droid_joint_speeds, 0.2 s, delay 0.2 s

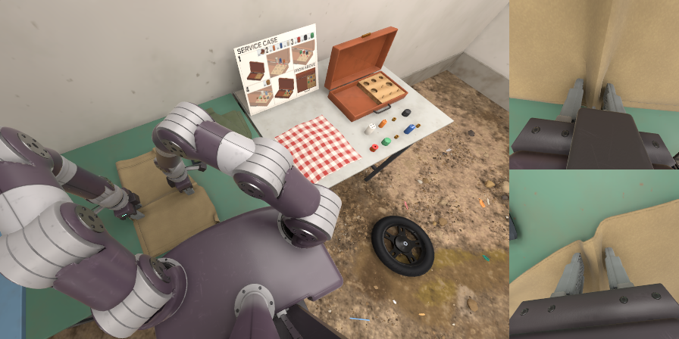R joints -40 51 20 83 0 26 -54, 395 98 17, 1 1 -100, -100 -7 -1, 35. L joints 20 38 28 105 0 9 -106, 375 301 17, 0 0 -100, -100 -7 0, 35. Torso joints 701. Base. Camera 0 -24 777, 42 -19 -89, -40 -92 0

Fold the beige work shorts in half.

[0.00, -0.01, 0.00, 0.01, 0.00, -0.01, 0.00, 0.63, 0.00, 0.00, 0.00, 0.00, -0.09, 0.01, 0.09, 0.64, 0.000, 0.000, 0.000, 0.00]
